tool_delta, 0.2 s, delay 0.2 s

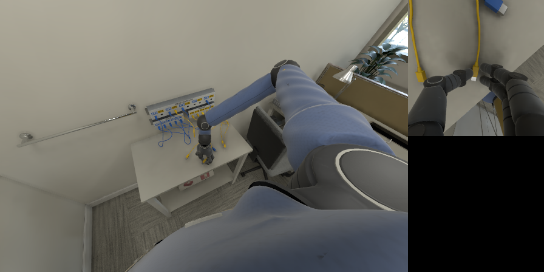R 2 890 490, 0 100 -1, 89 0 -46, 13, tips 0 -17 175, 15 18 177, -15 19 177. Base. Head -27 51. Camera 922, 0 78 63, 100 0 0

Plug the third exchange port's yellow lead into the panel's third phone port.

R500500515500500501507t500496501i500503501m500502501 B500500500
